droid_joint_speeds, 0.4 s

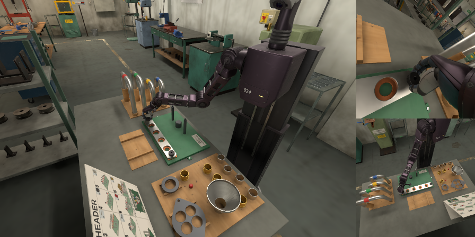R joints 0 23 43 78 6 -59 18, 333 -570 42, 0 1 -100, 50 -87 -1, 24, tips 6 21 103, 20 57 104, 6 59 105, -8 33 51, -18 33 46. Torso joints 761. Base. Camera 785 266 741, -53 -60 -60, -76 65 1

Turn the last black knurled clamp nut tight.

[0.60, -0.22, 0.16, -0.30, -1.33, -0.46, 1.36, 0.94, 0.012, 0.008, -0.005, 0.001, -0.001, 0.001, -0.001, -0.003, -0.002, 0.000, 0.002, -0.008, -0.002, 0.001, -0.005, 0.000, 0.000, 0.000, 0.000]
